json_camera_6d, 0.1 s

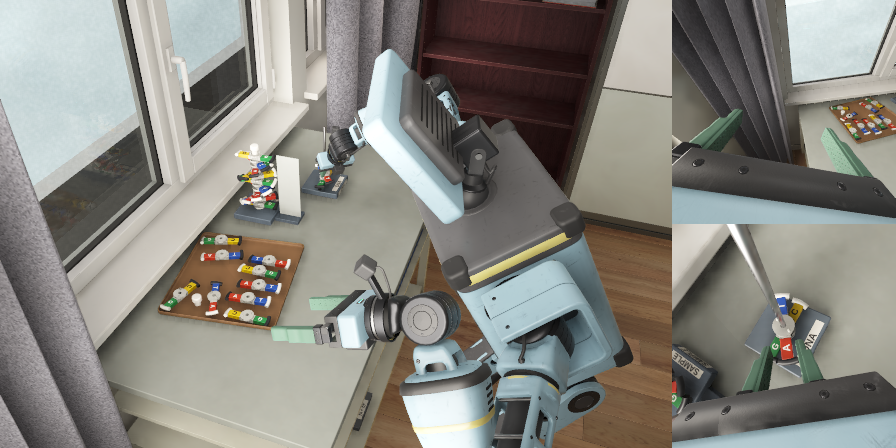R -24 -171 1950, -22 32 92, 93 -22 30, 33. L -55 143 907, -89 7 45, 42 -24 88, 110. Base. Camera 1140, 0 -79 -61
{"right": {"position": [-0.024, -0.171, 1.950], "rotation": [-0.298, -0.921, 0.250, 0.929, -0.219, 0.300], "gripper": 0.033}, "left": {"position": [-0.055, 0.143, 0.907], "rotation": [-0.170, -0.968, -0.182, 0.419, -0.238, 0.876], "gripper": 0.110}, "base": [0.000, 0.000, 0.000]}

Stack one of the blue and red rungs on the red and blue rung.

{"right": {"position": [-0.023, -0.175, 1.935], "rotation": [-0.419, -0.875, 0.243, 0.864, -0.302, 0.404], "gripper": 0.033}, "left": {"position": [-0.055, 0.143, 0.907], "rotation": [-0.170, -0.968, -0.182, 0.419, -0.238, 0.876], "gripper": 0.110}, "base": [0.000, 0.000, 0.000]}
